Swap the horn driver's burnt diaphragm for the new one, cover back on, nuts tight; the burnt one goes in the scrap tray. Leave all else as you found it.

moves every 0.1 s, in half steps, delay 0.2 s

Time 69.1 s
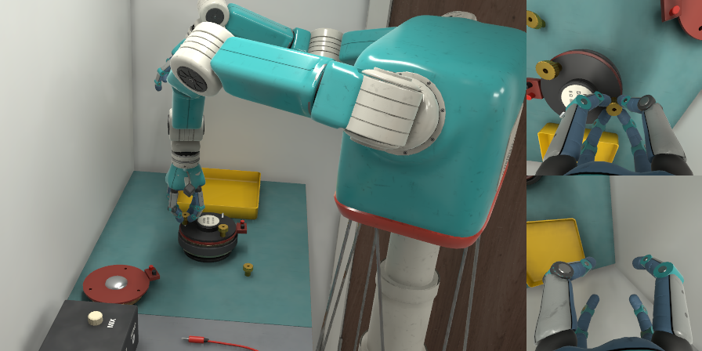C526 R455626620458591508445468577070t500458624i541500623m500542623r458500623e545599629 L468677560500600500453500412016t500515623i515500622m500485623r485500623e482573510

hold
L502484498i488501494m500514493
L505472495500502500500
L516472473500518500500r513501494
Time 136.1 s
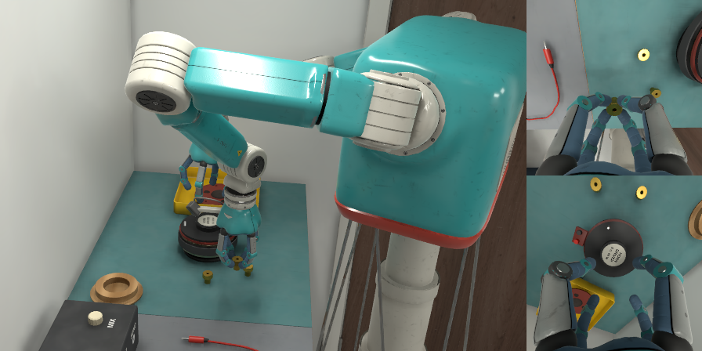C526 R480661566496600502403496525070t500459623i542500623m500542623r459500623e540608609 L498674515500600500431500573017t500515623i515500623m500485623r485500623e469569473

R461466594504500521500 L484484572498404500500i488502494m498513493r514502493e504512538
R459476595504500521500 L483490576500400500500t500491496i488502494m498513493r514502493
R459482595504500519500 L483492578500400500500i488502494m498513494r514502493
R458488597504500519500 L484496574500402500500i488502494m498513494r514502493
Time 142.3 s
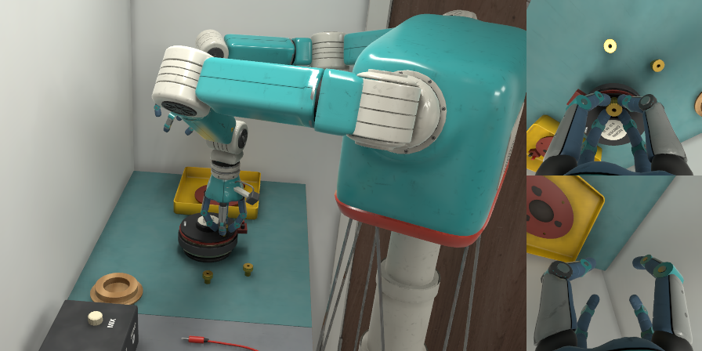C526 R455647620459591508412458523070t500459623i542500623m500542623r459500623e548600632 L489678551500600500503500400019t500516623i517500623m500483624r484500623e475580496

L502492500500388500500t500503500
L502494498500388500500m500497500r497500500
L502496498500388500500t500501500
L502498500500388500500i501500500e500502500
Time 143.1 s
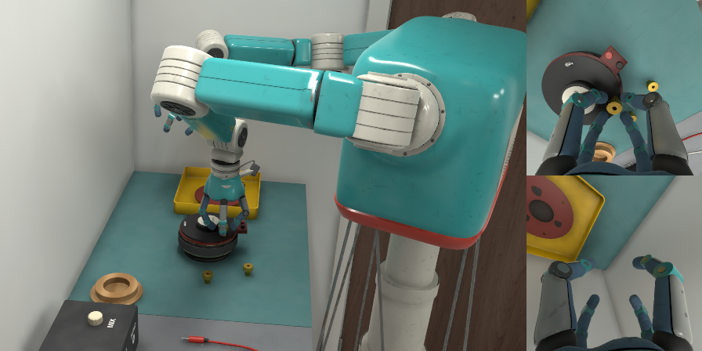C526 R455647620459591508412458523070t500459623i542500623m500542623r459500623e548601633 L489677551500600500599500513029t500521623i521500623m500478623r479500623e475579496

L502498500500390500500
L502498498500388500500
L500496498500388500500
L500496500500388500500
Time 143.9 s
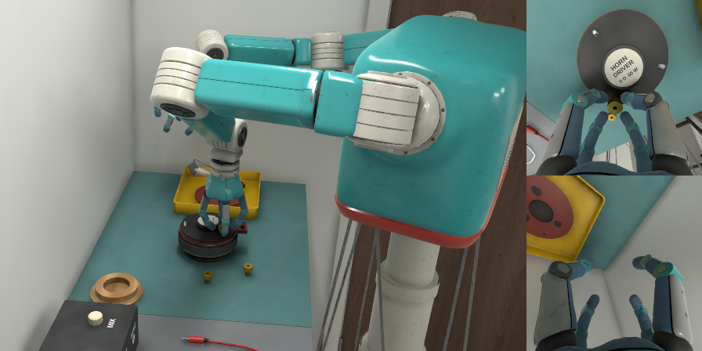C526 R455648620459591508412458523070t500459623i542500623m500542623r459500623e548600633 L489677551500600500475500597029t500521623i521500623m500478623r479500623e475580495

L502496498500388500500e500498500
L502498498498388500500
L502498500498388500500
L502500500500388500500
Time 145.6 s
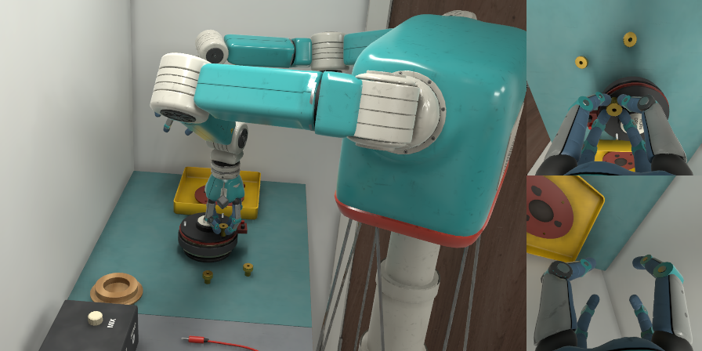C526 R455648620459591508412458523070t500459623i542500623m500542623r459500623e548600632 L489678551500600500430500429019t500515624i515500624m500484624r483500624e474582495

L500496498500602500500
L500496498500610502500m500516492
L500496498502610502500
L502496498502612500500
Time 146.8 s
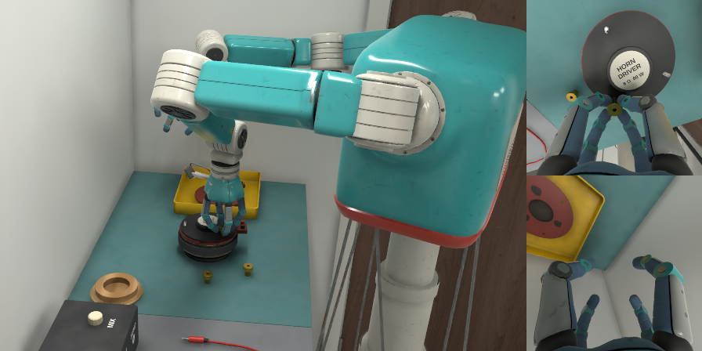C526 R455648620459591508412458523070t500459623i542500623m500542623r459500623e548600633 L489678551500600500480500598016t500515623i514500623m500485623r485500623e475581496

L502496498502612500500
L502496498500612500500
L502496498500612500500
L502496498500612500500
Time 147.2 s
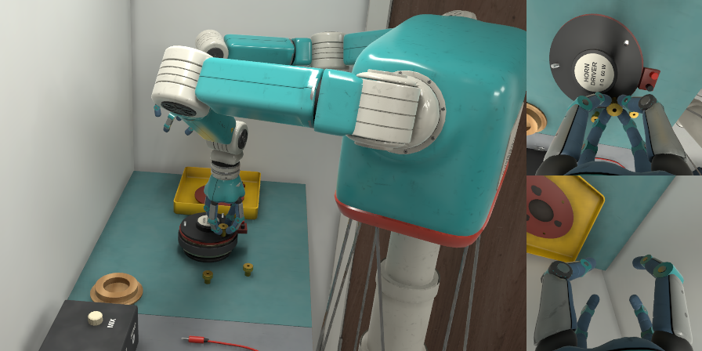C526 R455648621459591508412458523070t500459623i542500623m500542623r459500623e548600633 L489678551500600500561500579016t500515623i515500623m500486623r485500623e475580496

L502496498500612500500
L500496498500612500500
L500496498502614500500e501494504
L501496496502614500500
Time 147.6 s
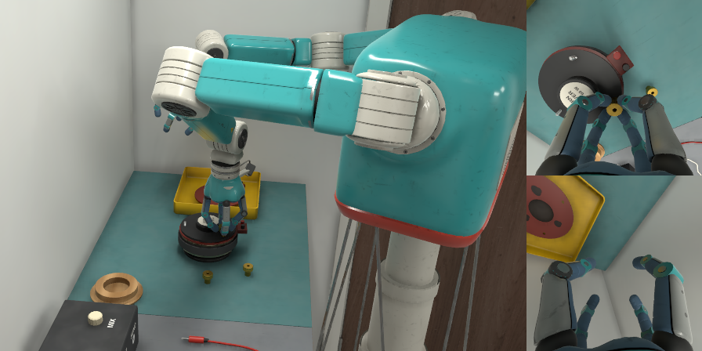C526 R455648620459591508412458523070t500459623i542500623m500542623r459500623e548600633 L489678551500600500599500517016t500515623i515500623m500485623r485500623e475580497

L500496498500612500500
L500496498500612500500
L500496498502612500500
L500496498502612502500
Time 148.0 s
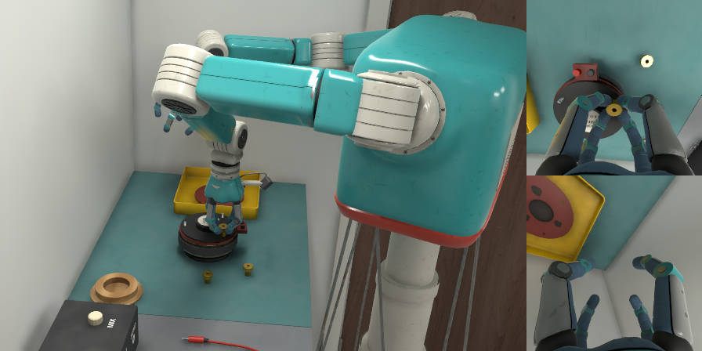C526 R455648621459591508412458523070t500459623i542500623m500542623r459500623e548600633 L489678551500600500570500429016t500515622i515500623m500485623r485500622e475579497

L500496498500586502500t500495498i492500496m500508496r507500497
L500496498500540500500t500501500i499500500m500501500r501500500
L500494498500484500500t500502500i501500500m500499500r499500500
L500494498500430500500t500503500i503500500m500498500r497500500e501496504
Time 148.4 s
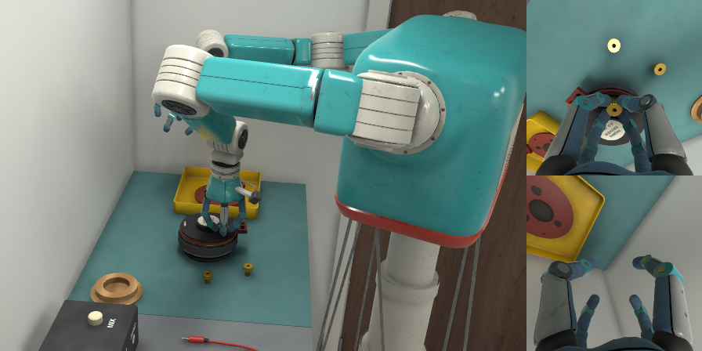C526 R455648620459591508412458523070t500459623i542500623m500542623r459500623e548600633 L489678551500600500500500400017t500515622i515500623m500485623r485500622e475579497

L500494498500398500500t500504500i503500499m500497499r496500499
L502494498500390500500i503500499m500497499
L502494500498388500500t500502500
L502496500498386500500i503500500m500496500
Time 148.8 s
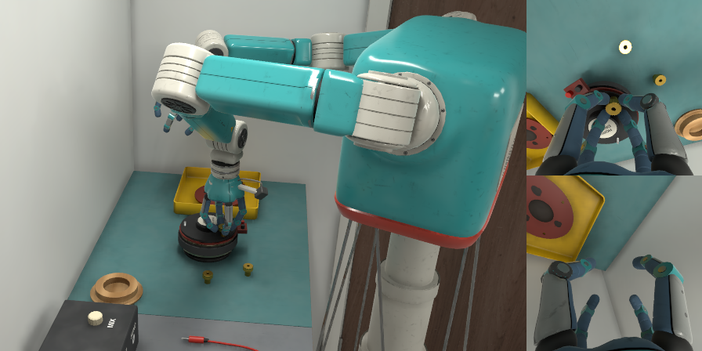C526 R455648620459591508412458523070t500459623i542500623m500542623r459500623e548600633 L489677551500600500541500409023t500518623i518500623m500482624r482500623e475578497

L502498498500386500500t500501500r498500501e500498500
L502498498500388500500m500498500
L502496500500388500500
L502496500500390500500
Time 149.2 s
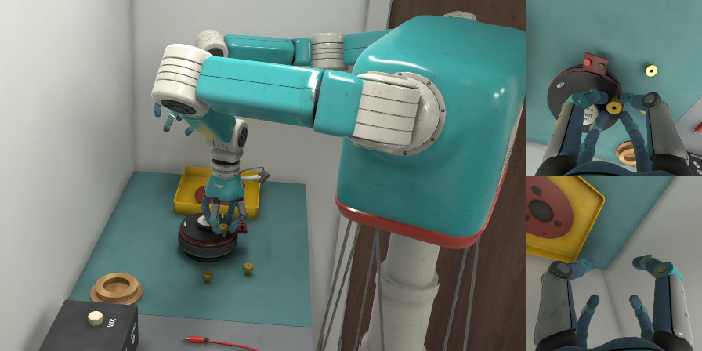C526 R455648620459591508412458523070t500459623i542500623m500542623r459500623e548600633 L489677551500600500596500471028t500520623i521500623m500479623r480500622e475579497

L502498498500388500500
L500498498500388500500e500498500
L500496498500388500500t500501500
L502496500500388500500
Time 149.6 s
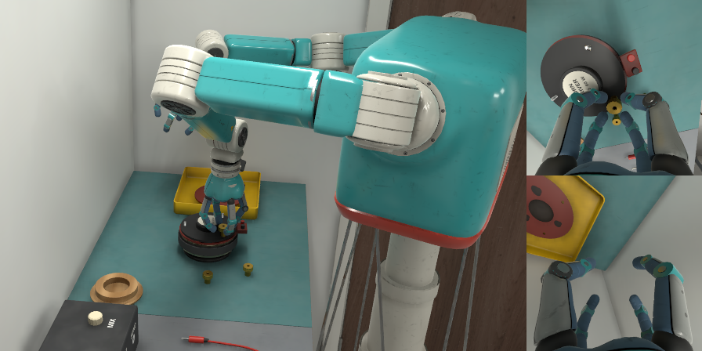C526 R455648620459591508412458523070t500459623i542500623m500542623r459500623e548600633 L489677551500600500585500552030t500521623i522500623m500478623r479500623e475579496

L502498498500388500500
L502498498498388500500
L502498498498388500500e502498502
L502498500500388500500
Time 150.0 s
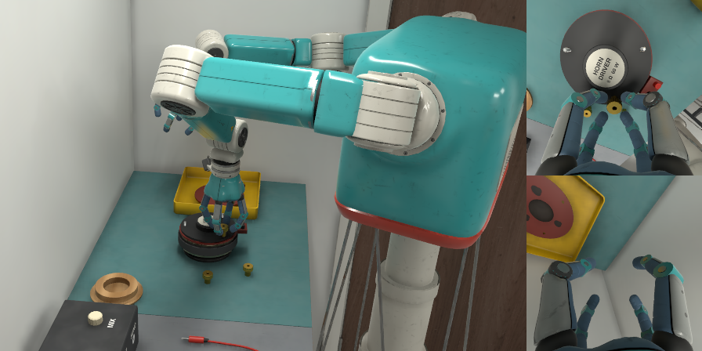C526 R455648620459591508412458523070t500459623i542500623m500542623r459500623e548600633 L489677551500600500517500599031t500522623i522500623m500478623r479500623e475579496

L502496500500386500500
L502498498500388500500
L500496498500390500500
L500496500500388500500e500500500
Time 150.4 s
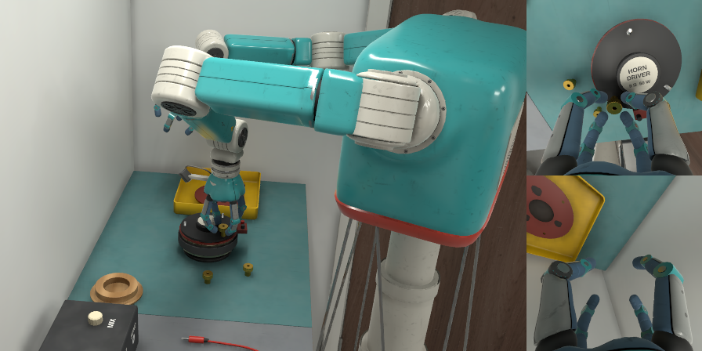C526 R455648620459591508412458523070t500459623i542500623m500542623r459500623e548600632 L489677551500600500436500577031t500522623i522500623m500478623r479500623e475580496

L502498500500386500500
L502500500500388500500
L502500498498388500500
L502500498498388500500e500504500
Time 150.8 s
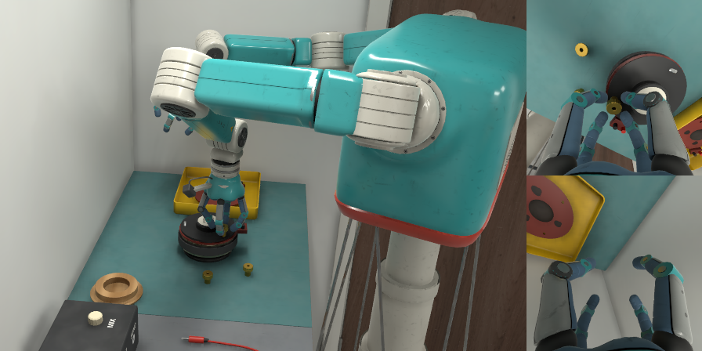C526 R455648620459591508412458523070t500459623i542500623m500542623r459500623e548600632 L489677551500600500400500503031t500522623i522500623m500478623r479500623e475580496

L502500498500414500500t500496500i496500500m500505500r505500500
L502498498500460500500
Lt500496500i495500500m500505500r505500500
Lt500496500i495500500m500505500r505500500
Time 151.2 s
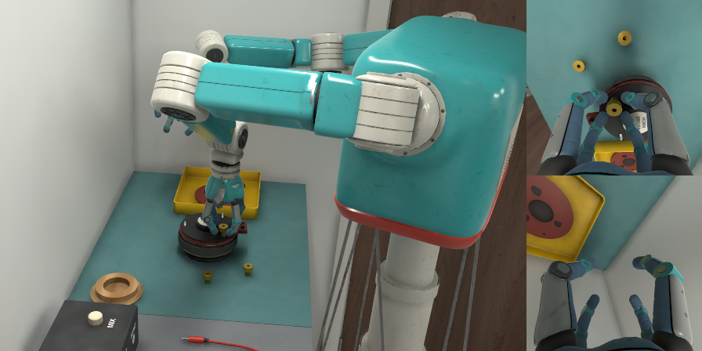C526 R455648620459591508412458523070t500459623i542500623m500542623r459500623e548601633 L489678551500600500427500432030t500521623i521500623m500478623r479500623e475581495

Lt500496500i495500500m500505500r505500500
Lt500496500i495500500m500501499r500500499
Lt500501500i498500499m500503499r503500499
L500498498500526500500t500495497i491500495m500511495r511500495
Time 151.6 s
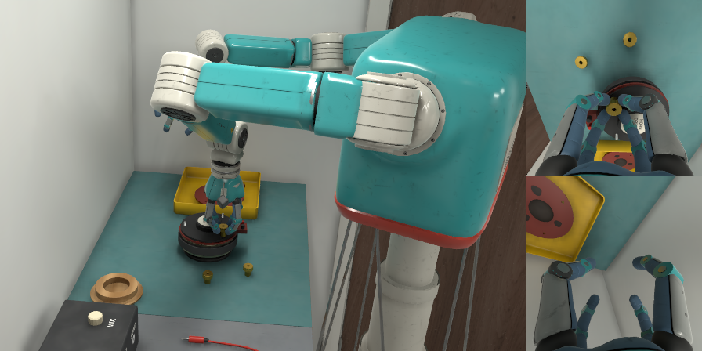C526 R455648621459591508412458523070t500459623i542500623m500542623r459500623e548600633 L489678551500600500430500429019t500516623i516500624m500483624r484500624e475581495

L500498500500570500500t500490494i483500490m500519490r519500490
L502498500502602500500t500489494m500519490r519500490
L502498498502610500500i483500491e501494504
L500498498500612500500
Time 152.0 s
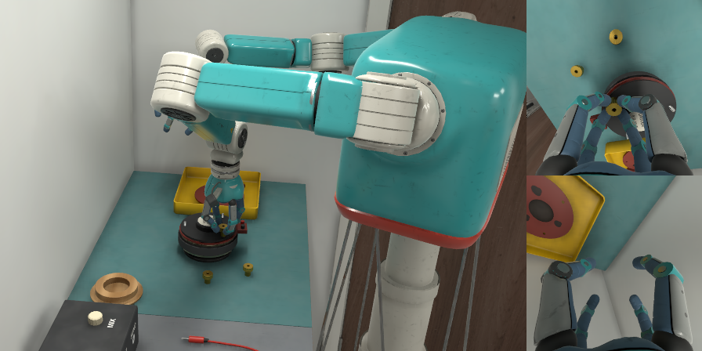C526 R455648621459591508412458523070t500459623i542500623m500542623r459500623e548600633 L489678551500600500409500458017t500515622i515500623m500485623r485500623e475581495

L502496498500612502500t500489495i483500491m500518490r519500490
L502496498502612500500t500488494i480500489m500521488r521500488
L500498498502612500500
L500498498500612500500t500486492i478500487m500522487r523500486
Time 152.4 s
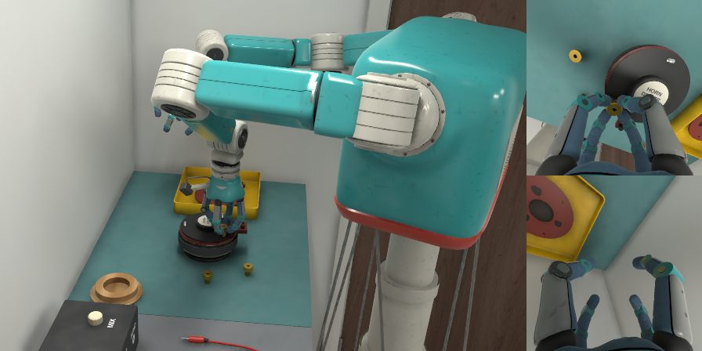C526 R455648621459591508412458523070t500459623i542500623m500542623r459500623e548601633 L489678551500600500409500541016t500515622i515500623m500485623r485500623e475580496

L502496498500612502500i479500487e503494507
L502496498502612500500t500485492i478500487m500523486r525500485
L500498498502612500500
L500496498500612500500t500490495i484500491m500517491r518500490
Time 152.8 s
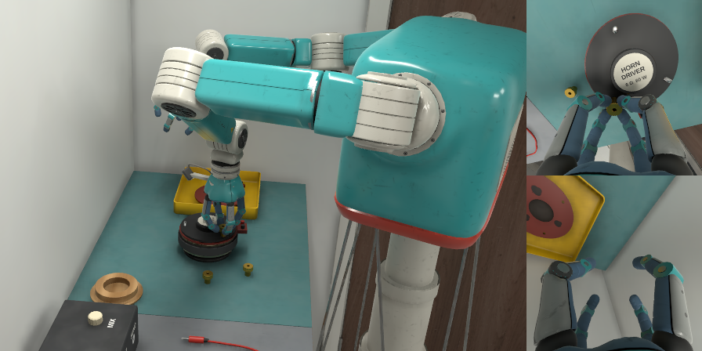C526 R455647621459591508412458523070t500459623i542500623m500542623r459500623e548600633 L489678551500600500470500596016t500515622i514500622m500485623r485500623e475580496

L500496498500614502500i483500491r519500490
L500498498502612500500t500488493i481500489m500520489r521500488e501496504
L500498498502612500500t500486492i479500487m500522487r523500486
L500496498500612502500t500485491i478500486m500523486r524500485
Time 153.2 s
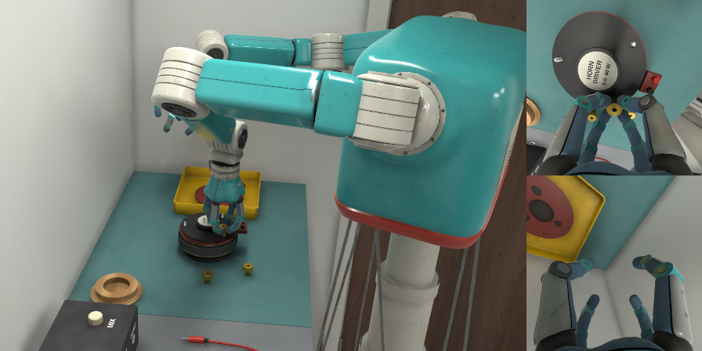C526 R455648621459591508412458523070t500459623i542500623m500542623r459500623e548600633 L489678551500600500553500585016t500515622i515500623m500485623r485500623e475580496

L500496498500612502500
L500498498500612500500
L500498498500612500500
L500496498502612500500e500496500
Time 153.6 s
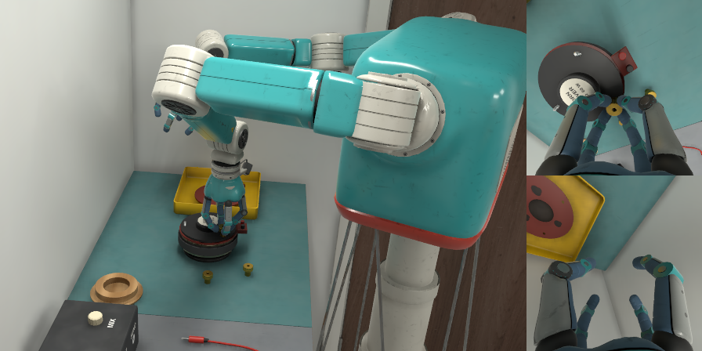C526 R455648621459591508412458523070t500459623i542500623m500542623r459500623e548601633 L489678551500600500599500516016t500515622i515500622m500485623r485500623e475579497

L500496498502612500500
L500498498500612500500
L500498498500612500500
L500496498500612500500
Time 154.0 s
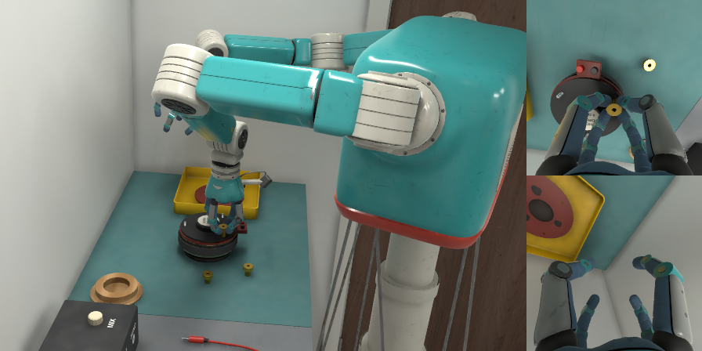C526 R455648621459591508412458523070t500459623i542500623m500542623r459500623e548600633 L489678551500600500577500436016t500514622i515500622m500485623r486500623e475579497

L500496498500612500500e503496507
L500498498502586500500t500493496i488500494m500512494r513500494
L500498498502538500500t500501500i499500500m500501500r501500500
L500496498500484500500t500501500i501500500m500499500r499500500
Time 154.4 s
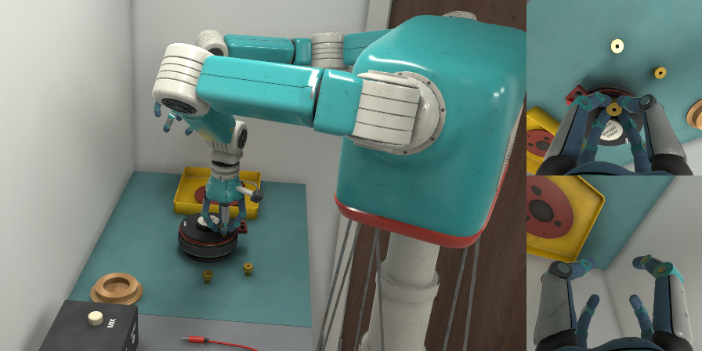C526 R455647621459591508412458523070t500459623i542500623m500542623r459500623e548600633 L489678551500600500505500400016t500514622i515500623m500485623r486500623e475579497

L502494498498430500500t500503500i502500500m500498500r497500500
L502494498498398500500t500503500i503500499m500497499r496500499
L502494498500388500500t500504500i503500499m500497499
L502494500500388500500t500501500
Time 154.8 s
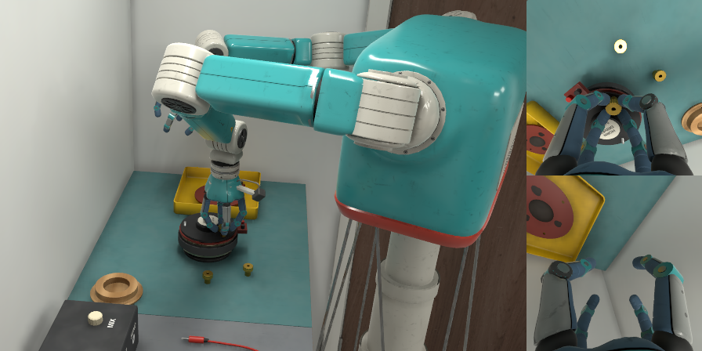C526 R455648620459591508412458523070t500459623i542500623m500542623r459500623e548600632 L489678551500600500531500405021t500517622i517500623m500482624r483500623e475579497

L502496500500388500500t500501500i502500500m500497500r497500500e501500504
L502498500498388500500t500501500
L502496500498388500500t500502501i502500501
L500496500500388500500
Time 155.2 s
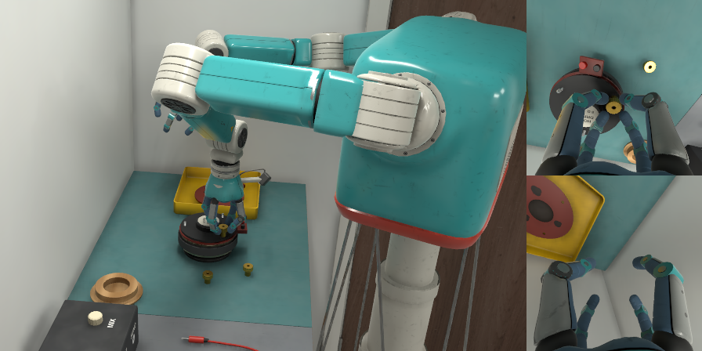C526 R455648620459591508412458523070t500459623i542500623m500542623r459500623e548600633 L489677551500600500592500461026t500519622i520500622m500480623r480500623e475579497

L502498498500388500500
L502498498500388500500t500501500e502496502
L502498498500388500500
L502498500500390500500
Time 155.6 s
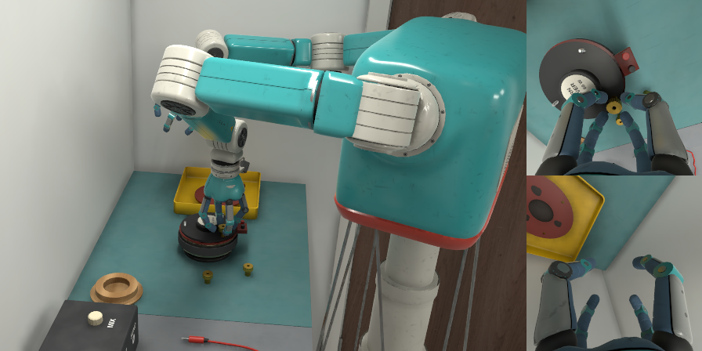C526 R455647620459591508412458523070t500459623i542500623m500542623r459500623e548601633 L489677551500600500590500544029t500521623i521500623m500479623r479500623e475579496

L502498498498388500500
L500496498500388500500
L502496498500388500500
L502496498498388500500e501498504
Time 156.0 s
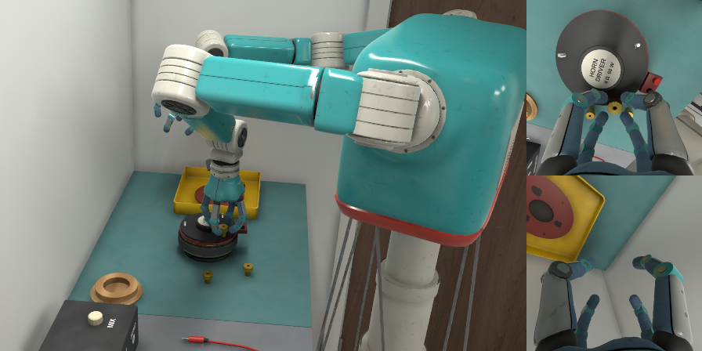C526 R455648620459591508412458523070t500459623i542500623m500542623r459500623e548600632 L489677551500600500527500596030t500522623i521500623m500479623r479500623e475579497

L500498500498388500500
L502498500500388500500
L502496498500388500500
L502496498500388500500
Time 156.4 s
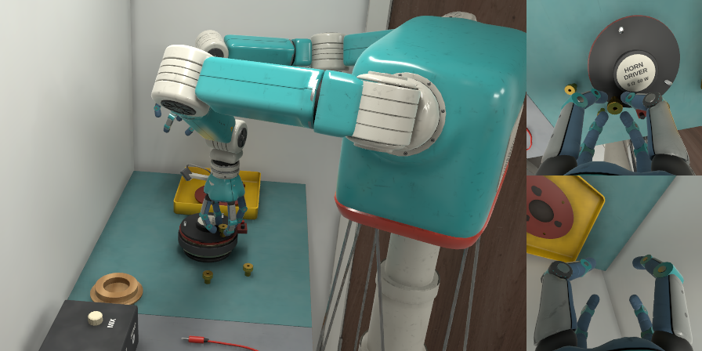C526 R455648621459591508412458523070t500459623i542500623m500542623r459500623e548601633 L489677551500600500445500584030t500522623i521500623m500479623r479500623e475579496

L502498498498388500500
L502498500498388500500e502498502
L500500500500388500500
L500500500500388500500
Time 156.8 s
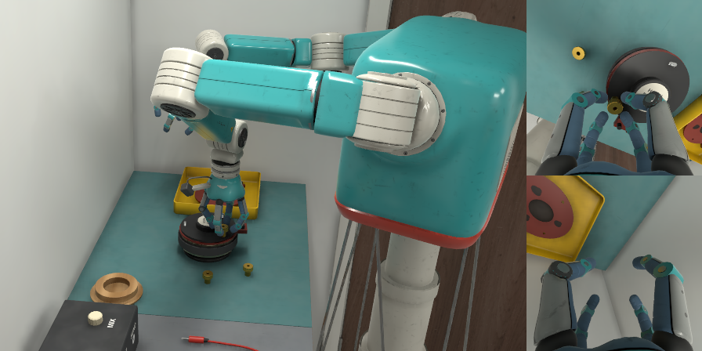C526 R455647620459591508412458523070t500459623i542500623m500542623r459500623e548600633 L489677551500600500401500514030t500522623i521500623m500479623r479500623e475580496

L502502498498388500500
L502500498500414500500t500496500i495500500m500504500r504500500
L502498498500458500500
Lt500496500i495500499m500504500
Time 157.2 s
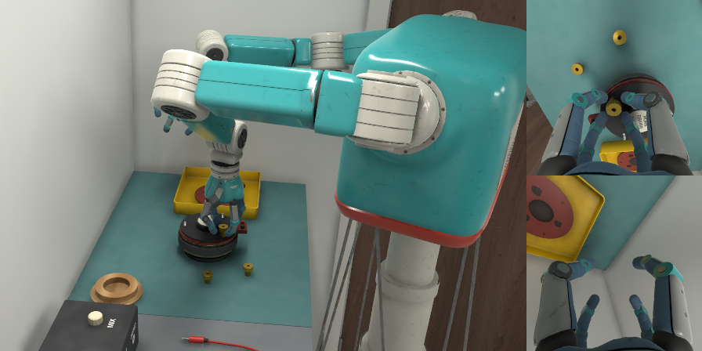C526 R455648620459591508412458523070t500459623i542500623m500542623r459500623e548600632 L489678551500600500423500436030t500522623i521500623m500479623r479500623e475581496

Lt500496500i494500499m500505500r504500500
Lt500496500i495500500m500505500r504500500
Lt500496500m500500501r504500500
Lt500499500i499500500m500501500r501500500
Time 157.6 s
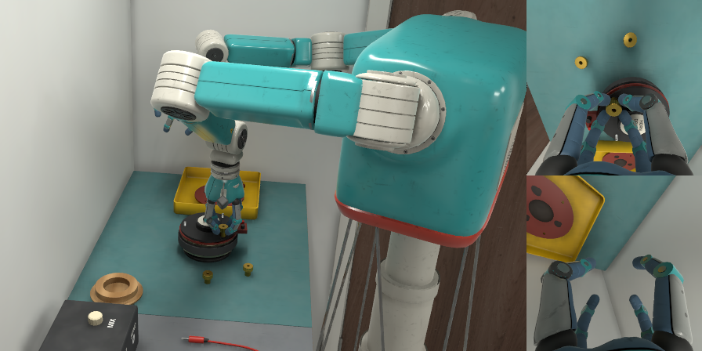C526 R455648620459591508412458523070t500459623i542500623m500542623r459500623e548600632 L489678551500600500430500429021t500516623i516500623m500483623r483500623e475581495

L502498500500526500500t500494497i490500494m500511494r510500495
L502498500500572500500t500488493i481500488m500521488r519500489
L502498500502602500500t500484490i476500484m500525484r524500485e501496504
L502498500502610500500t500485491m500524486
L502496498502612502500i477500486m500523486
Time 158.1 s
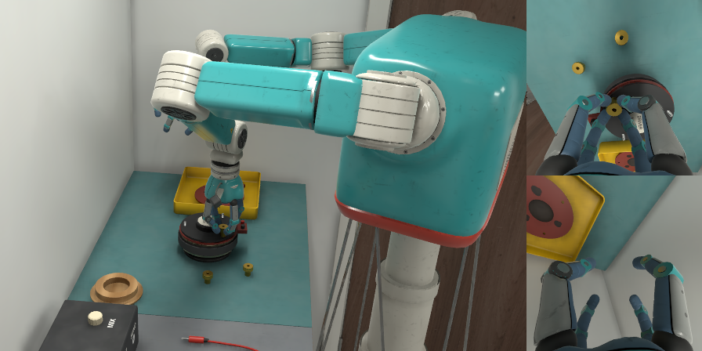C526 R455648620459591508412458523070t500459623i542500623m500542623r459500623e548600632 L489678551500600500414500449017t500514623i514500623m500484623r484500623e475581496

L502496498500612502500
L502496498500612500500i478500486
L502496498500612500500e500494500
L502496498502612500500
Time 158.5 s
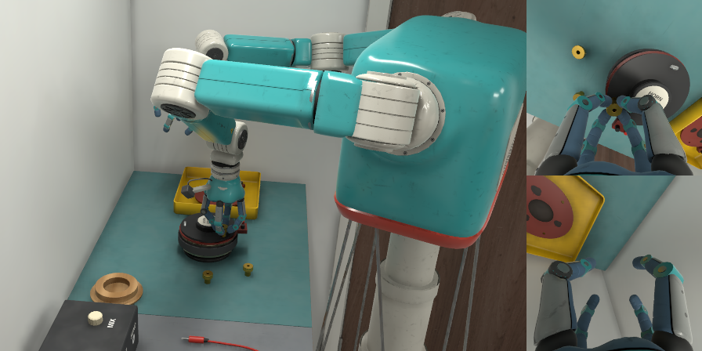C526 R455648620459591508412458523070t500459623i542500623m500542623r459500623e548600633 L489678551500600500405500530016t500514622i514500622m500485622r485500622e475580496

L502496498500614500500
L502496498500614500500
L503496497502612500500e500494500
L503496497502612500500
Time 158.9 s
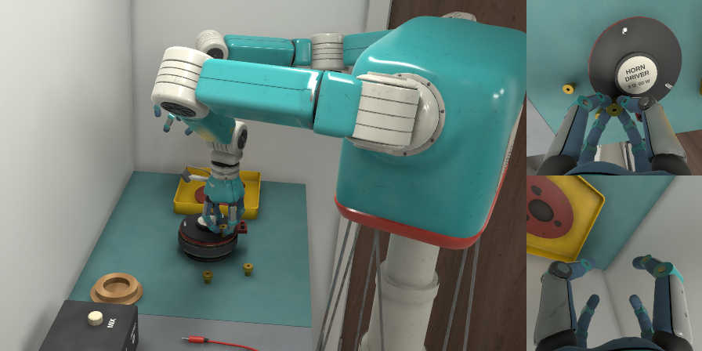C526 R455648621459591508412458523070t500459623i542500623m500542623r459500623e548600633 L489678551500600500460500592016t500514622i514500622m500485622r485500622e475580497

L503496497500612500500
L503496497500612500500
L501496496502612500500
L501496496502614500500
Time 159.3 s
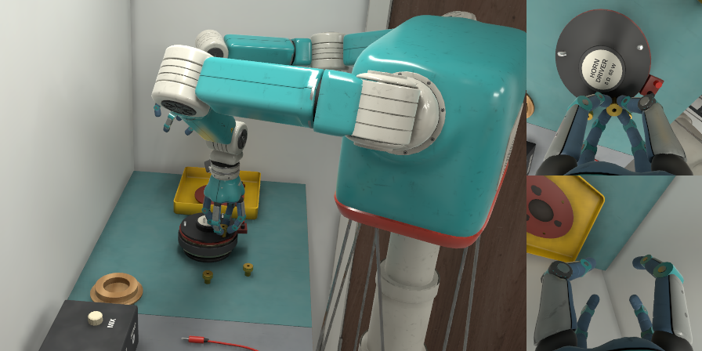C526 R455648621459591508412458523070t500459623i542500623m500542623r459500623e548600633 L489678551500600500543500590016t500514622i514500622m500485622r485500622e475579497

L501496496500612502500e503494507
L501496496500612502500
L500496498500614500500
L500496498500612500500
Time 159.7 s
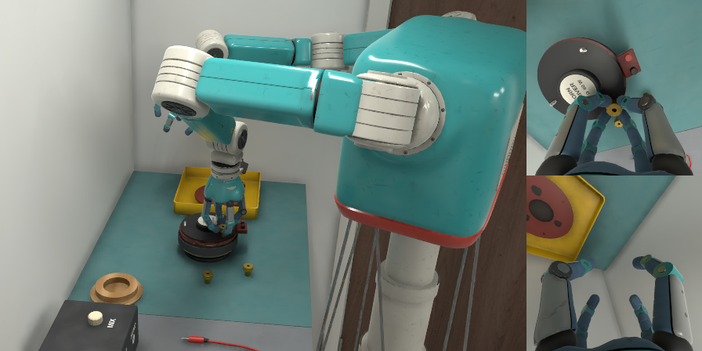C526 R455648620459591508412458523070t500459623i542500623m500542623r459500623e548600633 L489678551500600500596500527016t500514622i514500622m500485622r485500622e475579497

L500496498502612500500
L500496498502614500500
L500496498502612500500
L500496498500612502500e503494507
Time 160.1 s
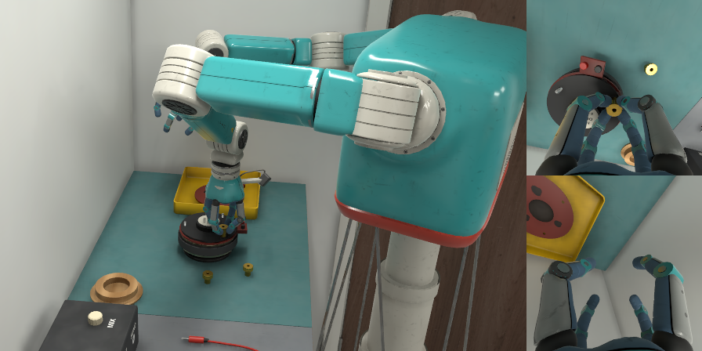C526 R455648620459591508412458523070t500459623i542500623m500542623r459500623e548600633 L489678551500600500584500445016t500514622i514500622m500485622r485500622e475579497

L500496498500612502500
L500496498500588500500t500485491m500522487r522500487
L500496498500542500500
hold
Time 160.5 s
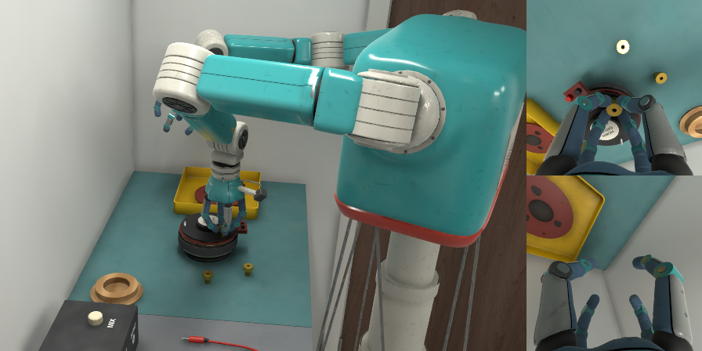C526 R455647621459591508412458523070t500459623i542500623m500542623r459500623e548600632 L489678551500600500514500401016t500514622i514500622m500485622r485500622e475579498

L500496498500504500500
hold
hold
Lt500492496i488500494m500512494r512500494
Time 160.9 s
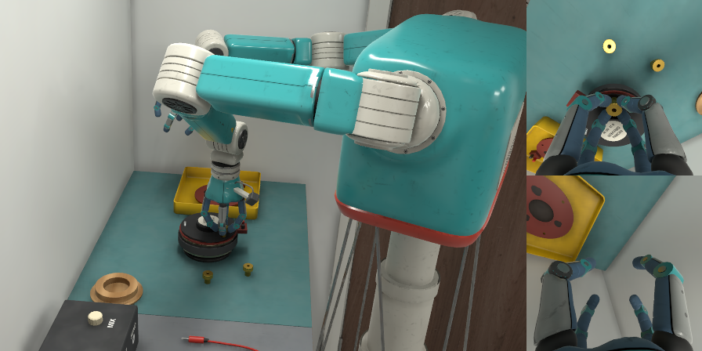C526 R455648621459591508412458523070t500459623i542500623m500542623r459500623e548600632 L489678551500600500496500400016t500514622i514500622m500485622r485500622e475579497

Lt500501500i499500500m500501500r501500500
L500496498500500500500t500502500i501500500m500499500r499500500
L502494498t500503500i502500500m500498500r497500500
L502480498500494500500t500503499i502500499m500497499r496500499
L501466496500486500500t500506500i506500499m500494499r493500500
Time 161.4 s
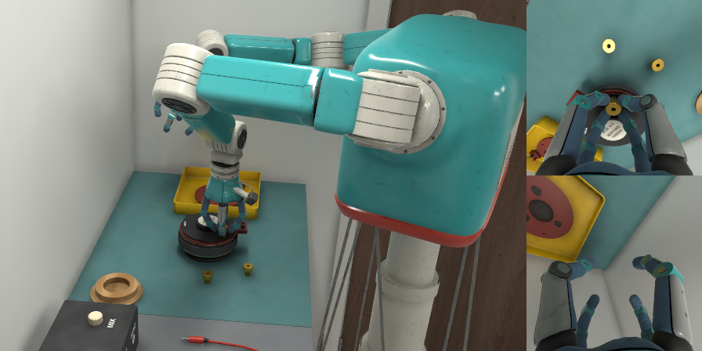C526 R455648620459591508412458523070t500459623i542500623m500542623r459500623e548600632 L489678551500600500496500400019t500516623i517500623m500483623r485500623e475579497

L496466479500464500500i506500500m500494500
L491474457500440500500t500505501r495500501
L484492435500420500500t500503501i504500501m500497501r497500501
L479510426500408500500e483490445
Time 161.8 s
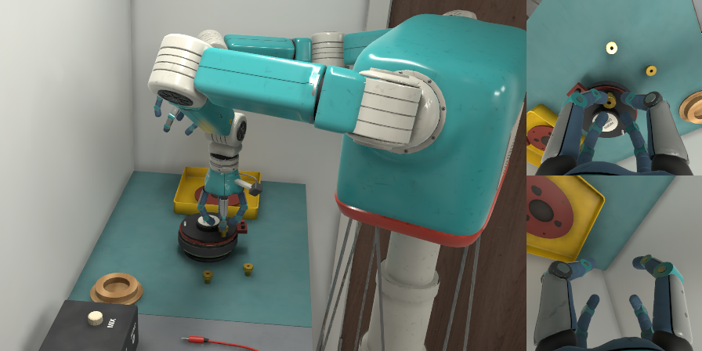C526 R455648621459591508412458523070t500459623i542500623m500542623r459500623e548600632 L489673549500600500511500401029t500521622i521500623m500479622r479500622e474575495

L483530431500406500500m500499500r498500500
L488542444500410500500t500501500
L494546464498424500500r499500500
L496540483498442500500
